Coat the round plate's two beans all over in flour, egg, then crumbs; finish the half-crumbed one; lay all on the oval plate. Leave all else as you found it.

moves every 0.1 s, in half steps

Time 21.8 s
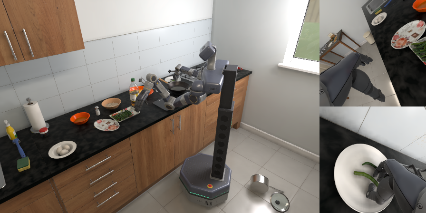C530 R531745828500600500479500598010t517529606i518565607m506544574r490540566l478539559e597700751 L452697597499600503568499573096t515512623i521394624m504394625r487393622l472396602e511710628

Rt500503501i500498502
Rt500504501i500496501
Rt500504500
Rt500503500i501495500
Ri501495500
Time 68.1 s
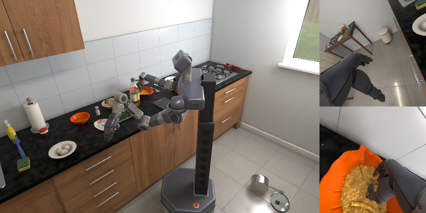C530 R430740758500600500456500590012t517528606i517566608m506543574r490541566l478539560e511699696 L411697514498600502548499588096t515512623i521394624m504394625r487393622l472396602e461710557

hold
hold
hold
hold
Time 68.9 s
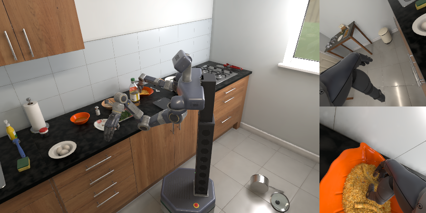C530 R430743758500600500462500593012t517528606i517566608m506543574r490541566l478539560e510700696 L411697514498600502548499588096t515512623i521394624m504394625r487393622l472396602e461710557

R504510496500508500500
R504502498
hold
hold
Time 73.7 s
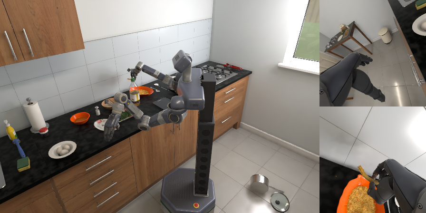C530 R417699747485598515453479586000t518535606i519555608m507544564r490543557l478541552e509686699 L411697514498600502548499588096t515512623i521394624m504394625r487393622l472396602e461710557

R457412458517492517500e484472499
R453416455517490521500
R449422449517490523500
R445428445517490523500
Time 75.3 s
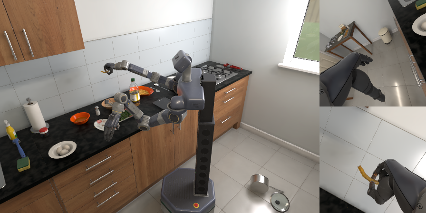C530 R367658686441578521441441555000t518535606i519555608m507544564r490543557l478541552e480672684 L411697514498600502548499588096t515512623i521394624m504394625r487393622l472396602e461710557

R474520399498484502500e472512472
R482532401498484500500e474516473
R488538403498484498500e478520475
R492544406498486492500
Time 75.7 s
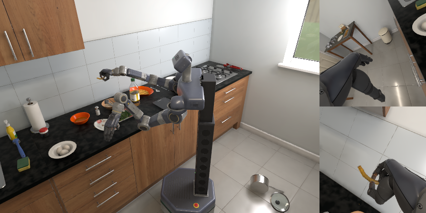C530 R363666664439579512435442549000t518535606i519555608m507544564r490543557l478541552e475676678 L411697513498600502548499588096t515512623i521394624m504394625r487393622l472396602e461710557

R495550408497488486500
R497554410497488482500
R499558412495488478500e474502464
R501562416496488474500
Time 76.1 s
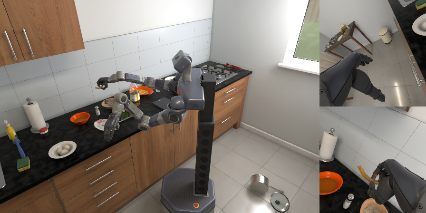C530 R362679644451587505423454544000t518535606i519555608m507544564r490543557l478541552e470678671 L411697513498600502548499588096t515512623i521394624m504394625r487393622l472396602e461710557

R503564422496488472500
R503570424496490470500
R504574428498490472500
R504580434500490474500
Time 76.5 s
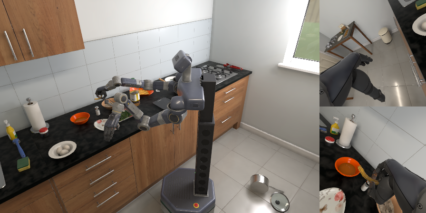C530 R363695628471596500412473538000t518535606i519555608m507544564r490543557l478541552e464680661 L411697513498600502548499588096t515512623i521394624m504394625r487393622l472396602e461710557

R504586440501492476500e485514457
R505588446501494478500
R505592452501494480500
R507594451501494480500
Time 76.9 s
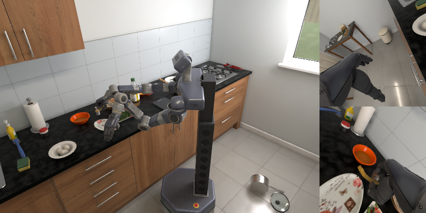C530 R364716616487599500406488533000t518535606i519555608m507544564r490543557l478541552e461685651 L411697513498600502548499588096t515512623i521394624m504394625r487393622l472396602e461710557

R507592453501494480500
R505588458501494484500
R504584468499496488500
R503574482500498492500e498514468
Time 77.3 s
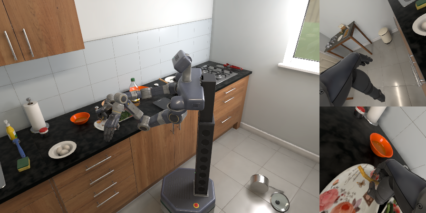C530 R365736608500600500404500530000t518535606i519555608m507544564r490543557l478541552e460690641 L411697513498600502548499588096t515512623i521394624m504394625r487393622l472396602e461710557

R504560494
R504540500
R502524502
R502510502
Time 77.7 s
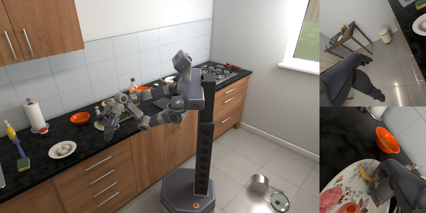C530 R365744608500600500404500529000t518535606i519555608m507544564r490543557l478541552e460693639 L411697513498600502548499588096t515512623i521394624m504394625r487393622l472396602e461710557

hold
R504498500
hold
hold
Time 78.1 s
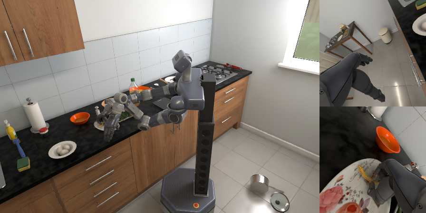C530 R366744607500600500404500529000t518535606i519555608m507544564r490543557l478541552e461693639 L411697513498600502548499588096t515512623i521394624m504394625r487393622l472396602e461710557

hold
R502498502
hold
R504498502
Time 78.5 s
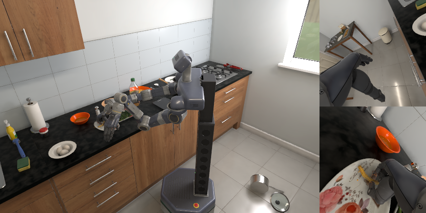C530 R365744608500600500404500529000t518535606i519555608m507544564r490543557l478541552e461693639 L411697513498600502548499588096t515512623i521394624m504394625r487393622l472396602e461710557

hold
hold
hold
hold
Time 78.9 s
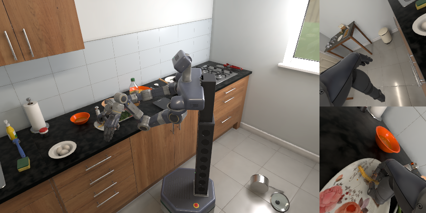C530 R366744608500600500404500529000t518535606i519555608m507544564r490543557l478541552e461693639 L411697513498600502548499588096t515512623i521394624m504394625r487393622l472396602e461710557

hold
hold
hold
hold
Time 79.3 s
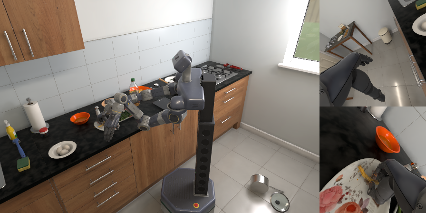C530 R366744608500600500404500529000t518535606i519555608m507544564r490543557l478541552e461693639 L411697513498600502548499588096t515512623i521394624m504394625r487393622l472396602e461710557

hold
hold
hold
Rt500503498i500498498m500500501r500499501l501499501
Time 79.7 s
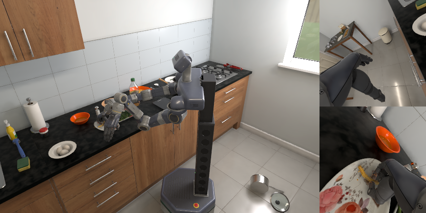C530 R366744608500600500404500529000t518535606i519555608m507544564r490543557l478541552e461693639 L411697513498600502548499588096t515512623i521394624m504394625r487393622l472396602e461710557

Rt500499499i499503499m500499505r500498504l500500502
Rt500496501i499507500m500499509r500498507l500499504
Ri499508500m500498505
Rt500497500m500499504r500499504
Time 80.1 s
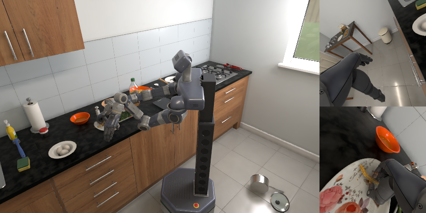C530 R366744608500600500404500529006t517531607i518562608m507543572r490541564l478540556e461693639 L411697513498600502548499588096t515512623i521394624m504394625r487393622l472396602e461710557

Rm500500502r500500502l500500502
Rm500501503r500500502
R502496500
R502486500i500499500l501500502
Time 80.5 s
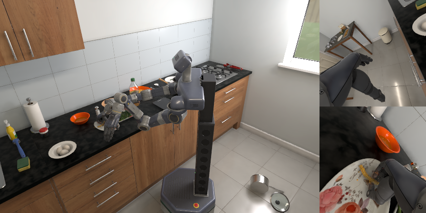C530 R365744608500600500404500529008t517531606i518564608m507543574r490540566l478540557e461693639 L411697513498600502548499588096t515512623i521394624m504394625r487393622l472396602e461710557

R504470500
R504448502
R506428502l500499501
R516416507500500506500
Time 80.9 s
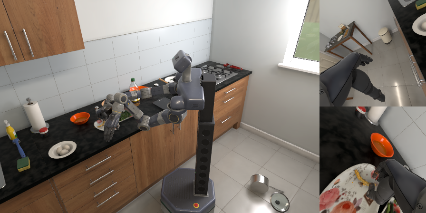C530 R366731608499600500404499529007t517531606i518563608m507543574r490540566l479540559e460690641 L411697513498600502548499588096t515512623i521394624m504394625r487393622l472396602e461710557

R531414516501500512500
R546416525501500518500e516490573
R558418533501500522500e525496581
R564420534501500522500e531502576
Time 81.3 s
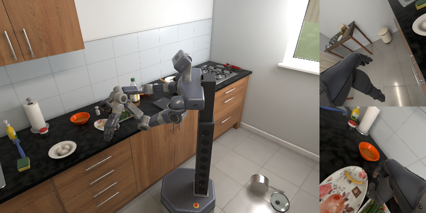C530 R376713614484599501406484529007t517531606i518563608m507543574r490540566l478539560e464688656 L411697513498600503548499588096t515512623i521394624m504394625r487393622l472396602e461710557

R564420534499500524500
R562420532499500524500
R562420532501500524500
R562420532501500524500e533492552
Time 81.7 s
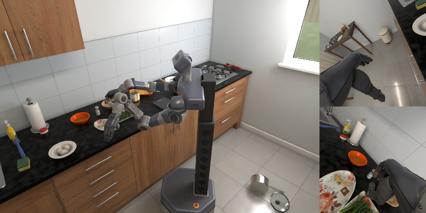C530 R388695621466594501410467529007t517531606i518563608m507543575r490540566l478539560e471689670 L411697513498600502548499588096t515512623i521394624m504394625r487393622l472396602e461710557

R562420532499500524500e533488548
R562420532501500524500e533488544
R560420532501500524500e532490540
R558422531501500524500e532490536
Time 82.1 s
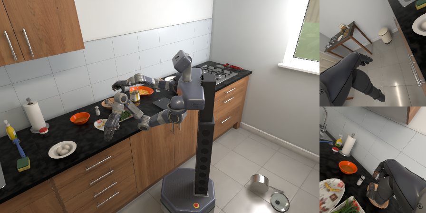C530 R401677628448586502418450529007t517531606i518563608m507543575r490540566l478539560e479686680 L411697513498600502548499588096t515512623i521394624m504394625r487393622l472396602e461710557

R556428529501500522500e530490532
R545442523501500518500
R533458516501500512500
R516476507500500506500
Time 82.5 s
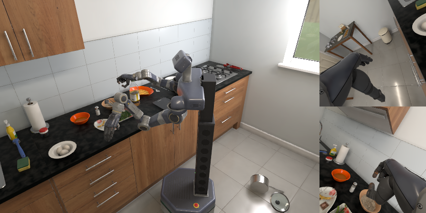C530 R409666633438579502425441529007t517531606i518563608m507543574r490540566l478539560e484685686 L411697514498600502548499588096t515512623i521394624m504394625r487393622l472396602e461710557

R506492500
R502498498
hold
hold
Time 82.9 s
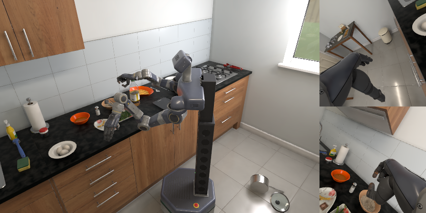C530 R409666633438579502425440529007t517531606i518563608m507543575r490540566l478539560e484684686 L411697513498600502548499588096t515512623i521394624m504394625r487393622l472396602e461710557

hold
hold
R502500498
hold
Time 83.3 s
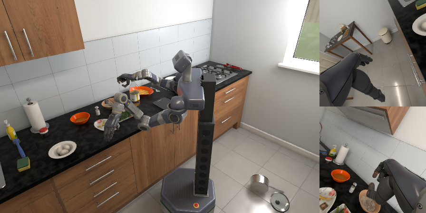C530 R409666633438579502425440529007t517531606i518563608m507543575r490540566l478539560e484684686 L411697513498600502548499588096t515512623i521394624m504394625r487393622l472396602e461710557

hold
hold
B498496498
B493487494
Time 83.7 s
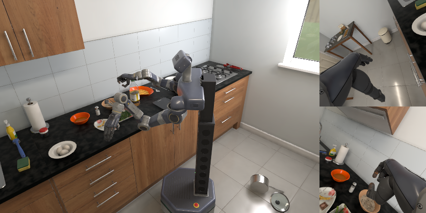C530 R410666634439579503425441529007t517531606i518563608m507543575r490540566l478539560e485684687 L411698514499600503549498587096t515512623i521394624m504394625r487393622l472396602e461710558

B487477489
B481467484
B476459480
B472453476
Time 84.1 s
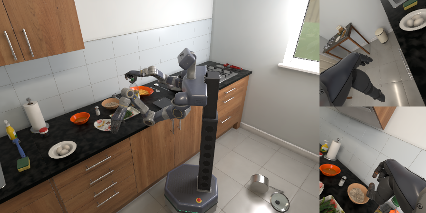C530 R425666656439579506427440533007t517531606i518563608m507543575r490540566l478539560e500684702 L420697536499600503553499585096t515512623i521394624m504394625r487393622l472396602e470710574

B469449474
B467446473
B467445473
B468446473
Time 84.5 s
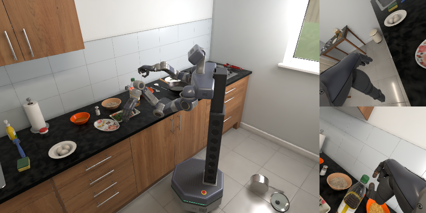C530 R450666687439579511430440539007t517531606i518563608m507543575r490540566l478539560e528684726 L435697568499600503560499580096t515512623i521394624m504394625r487393622l472396602e488710601

B470450475
B473455478
B478462481
B483470485
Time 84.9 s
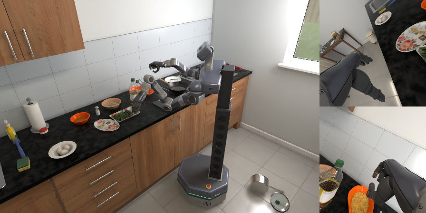C530 R472666711440579515432440543007t517531606i518563608m507543575r490540566l478539560e553684745 L449697593499600502565499576096t515512623i521394624m504394625r487393622l472396602e505710623

B488479490
B494490495
hold
hold
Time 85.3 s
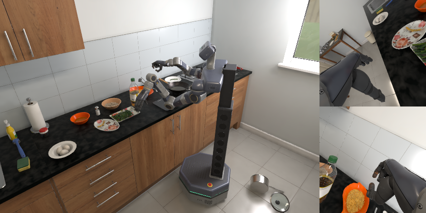C530 R476666715440579516433440544007t517531606i518563608m507543575r490540566l478539560e560684750 L451697597499600503566499575096t515512623i521394624m504394625r487393622l472396602e510710629

hold
hold
hold
hold
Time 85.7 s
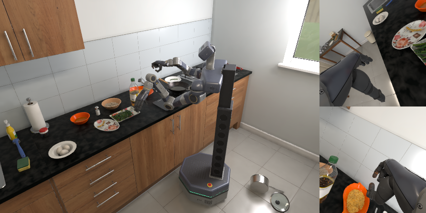C530 R476666715440579516433440544007t517531606i518563608m507543575r490540566l478539560e560684750 L452697597499600503566499575096t515512623i521394624m504394625r487393622l472396602e510710629

hold
hold
hold
R504498502
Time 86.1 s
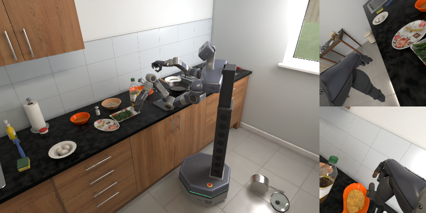C530 R475666714441579516433440544007t517531606i518563608m507543575r490540566l478539560e560684750 L451697597499600503566499575096t515512623i521394624m504394625r487393622l472396602e510710629

R513500519498504500500
R522502539498508498500
R534504560498510498500
R543508578498512498500e561522520
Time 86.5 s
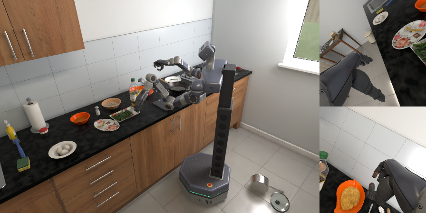C530 R481667725442580518435442549007t517531606i518563608m507543575r490540566l478539560e566687752 L451697597499600503566499575096t515512623i521394624m504394625r487393622l472396602e510710629

R545516583500516500500e569526518
R545522583504518500500e569532512
R545526581508518502500e570536506
R545530581510518501500e570540500
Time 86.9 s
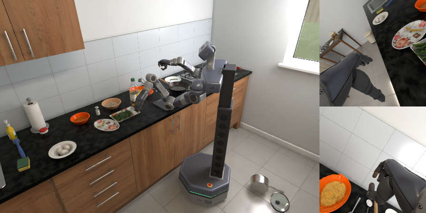C530 R491672745445579528442440555007t517531606i518563608m507543575r490540566l478539560e582694755 L452697597499600503566499575096t515512623i521394624m504394625r487393622l472396602e510710629

R543532582510518499500e568540496
R543532580508518500500e564536490
R543534580506518498500e557534487
R543536580506518496500e553532485
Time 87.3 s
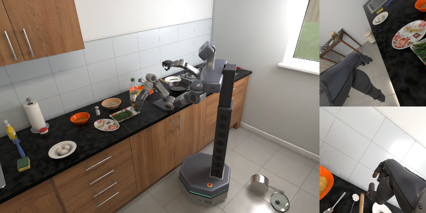C530 R500680763451577540449437559007t517531606i518563608m507543575r490540566l478539560e597702753 L452697597499600503566499575096t515512623i521394624m504394625r487393622l472396602e510710629

R541538580506518496500e549530483
R541538578504516498500e545528479
R541540578502516498500e541530478
R541542578500516498500e535526478
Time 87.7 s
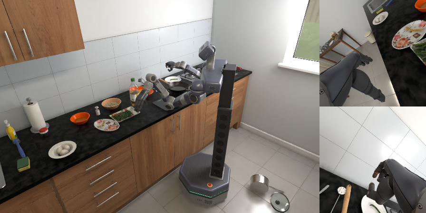C530 R509689782458578547456437564007t517531606i518563608m507543575r490540566l478539560e607709748 L452697597499600503566499575096t515512623i521394624m504394625r487393622l472396602e510710629

R541542578498516496500e531520482
R541544578494514496500e525512486
R539544578488514495500e518504493
R539544578483514491500e508492502
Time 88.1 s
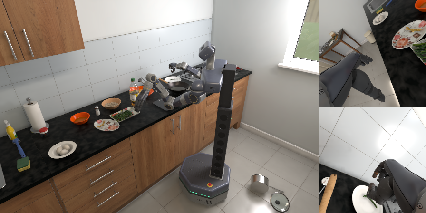C530 R518700800466583545461444573007t517531606i518563608m507543575r490540566l478539560e613712745 L452697597499600503566499575096t515512623i521394624m504394625r487393622l472396602e510710629

R539544578479514487500e503482510
R537546576475512485500e497472518
R534546572473512486500e487466523
R532544570473512486500e481466523
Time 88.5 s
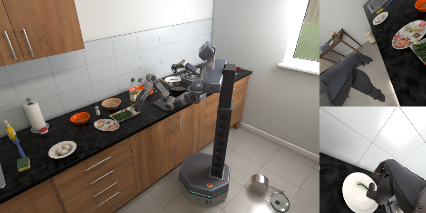C530 R526711816480593531463464586007t517531606i518563608m507543575r490540566l478539560e613706748 L452697597499600503566499575096t515512623i521394624m504394625r487393622l472396602e510710629

R532544566471512484500
R530546562471512484500
R528546558473510484500
R525546555473510484500
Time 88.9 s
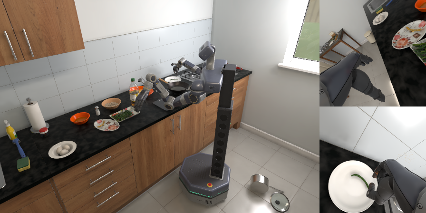C530 R533722830494599510467489594007t517531606i518563608m507543575r490540566l478539560e606699753 L452697597499600503566499575096t515512623i521394624m504394625r487393622l472396602e510710629

R521536543479508487500
R516526529485506491500
R511512515492504494500
hold
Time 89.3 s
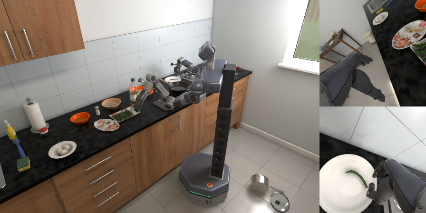C530 R536727835500600499470501596007t517531606i518563608m507543575r490540566l478539560e598694756 L451697597499600503566499575096t515512623i521394624m504394625r487393622l472396602e510710629

R502498498
hold
R500502498502502500500t500498500i500502500
R496516502502508500500
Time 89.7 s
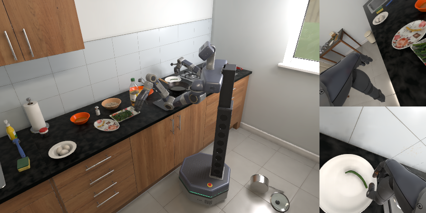C530 R535728836500600500472500596009t517530606i518564608m507543575r490540566l478539560e598694756 L452697597499600503566499575096t515512623i521394624m504394625r487393622l472396602e510710629

R492532506500518500500
R488544509500524500500e470502500
R488548509500524500500
R492540506500516500500
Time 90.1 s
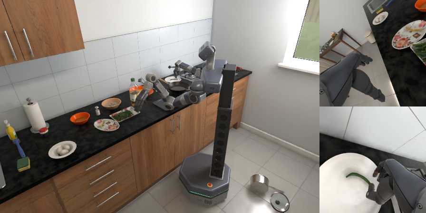C530 R533738838500600499488501599010t517529606i518565608m507543575r490540566l478539560e593695756 L451697597499600503566499575096t515512623i521394624m504394625r487393622l472396602e510710629

R496532500
R502524498502502500500
R502520496
R502514498
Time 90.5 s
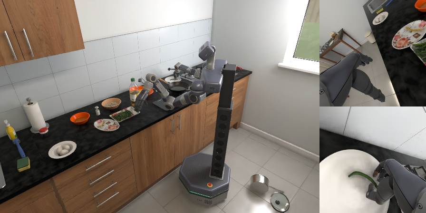C530 R533744838500600500489500599010t518529606i518565608m507543575r490540566l478539560e591697755 L452697597499600503566499575096t515512623i521394624m504394625r487393622l472396602e510710629

R502512498
hold
hold
Rt500504501i500496501
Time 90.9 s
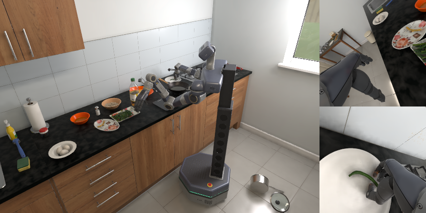C530 R533745839500600500489500599010t518529606i518565607m507543575r490540566l478539560e591698755 L452697597499600503566499575096t515512623i521394624m504394625r487393622l472396602e510710629

hold
Rt500504500i500496500
Rt500503500i500495500
Ri501495500
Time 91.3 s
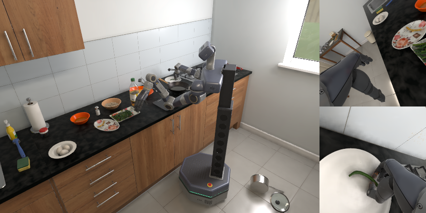C530 R533745839500600500489500599003t518534606i518559607m507543575r490540566l478539560e591698755 L452697597499600503566499575096t515512623i521394624m504394625r487393622l472396602e510710629

Rt500502500
Rt500502500i500496501
Rt500503500i500500501
Rt500500499i500499499m500500499
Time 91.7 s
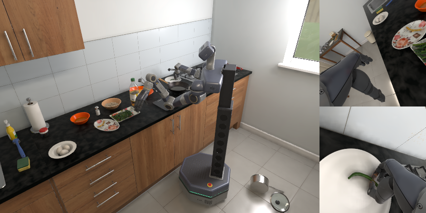C530 R533744839500600500489500599000t517535607i519556608m507543575r490540566l478539560e591698755 L452697597499600503566499575096t515512623i521394624m504394625r487393622l472396602e510710629

R502502496t501502498i501497498m500500497r500500497l501500497
R500500496
R500486496t500503498i500496499m500500497r500500497
R502468496t500503499m500500497r500500497l501500498
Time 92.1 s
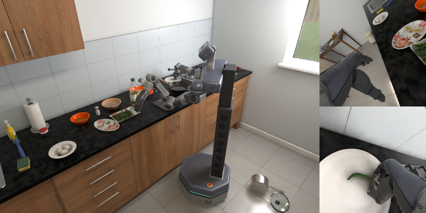C530 R533743838500600500489500599000t518535606i519555607m507543571r490540563l479539557e591698755 L452697597499600503566499575096t515512623i521394624m504394625r487393622l472396602e510710629

R502442498m500500497r500500497l500500498
R504422498m500500497l500500498
R508412494506500502500t501504499i501497499m500500497r500500497l500500498e515468509
R513406491512500503500e531472508
